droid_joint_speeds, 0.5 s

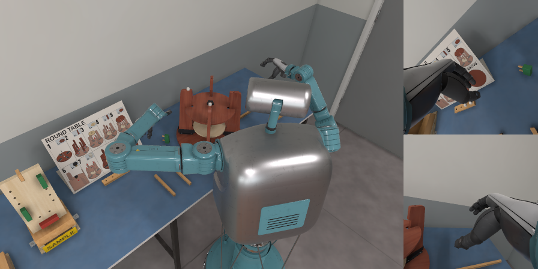R joints 57 35 -15 111 46 -70 40, 619 -200 379, 43 51 -74, 88 -5 47, 81, tips 15 -2 124, 21 95 126, 4 94 125. L joints 99 83 -93 121 53 -82 84, 467 443 195, -2 -3 -100, -74 -67 3, 20, tips 15 -29 125, 21 -64 125, 4 -65 125. Torso joints 254. Base. Camera -607 409 1216, 70 -16 -70, -21 -98 2

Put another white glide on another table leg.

[0.00, 0.00, 0.00, 0.00, 0.00, 0.00, 0.00, 0.15, 0.000, 0.000, 0.000, 0.000, 0.000, 0.000, 0.000, 0.000, 0.000, -0.32, 0.25, -0.15, -0.30, -0.24, 0.46, 0.15, 0.78, 0.000, 0.000, 0.000, 0.000, 0.000, 0.000, 0.000, 0.000, 0.000, 0.000, 0.000, 0.000, 0.000]
